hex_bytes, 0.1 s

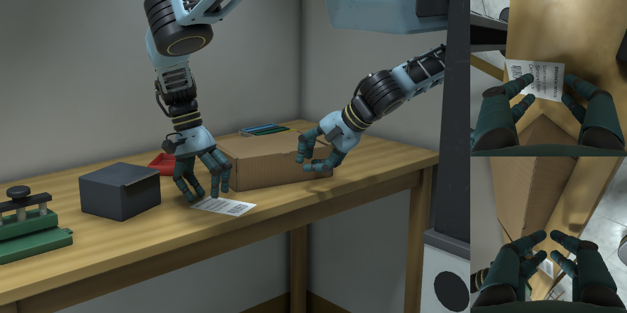R 146 401 1330, -58 71 41, 58 71 -40, 4, tips 19 -11 131, 19 10 131, -19 10 131, -19 -11 131. L -66 448 1282, 25 96 -17, -82 30 49, 44, tips 18 30 131, 19 -30 131, -19 -30 131, -19 29 131. Base. Camera 1274, -1 28 96, 100 2 0

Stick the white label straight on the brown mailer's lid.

800800800800800800F4C8008008008008008008008008008008008007FE7FC8148008008009A5800800800800800800800800800800800800800800800
